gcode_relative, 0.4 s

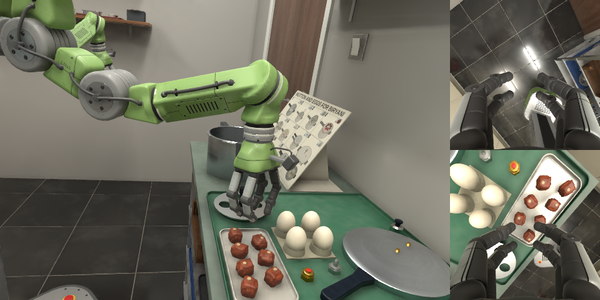R 304 -563 96, -1 -10 -100, -100 3 1, 29, tips 18 -23 147, 18 23 147, -18 22 147, -18 -22 147. L 465 435 193, 19 7 -98, 33 -94 0, 40, tips 18 28 147, 18 -28 146, -18 -28 146, -18 28 146. Base. Camera -147 -869 409, 70 63 -33, 69 -72 10

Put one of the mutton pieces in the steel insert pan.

T1 G91 G1 X13.5 Y-2.5 Z-20.0 A-2.1 B0.2 C-12.4 S29.9
T2 G91 G1 X0.0 Y0.0 Z0.0 A0.0 B0.0 C0.0 S40.2
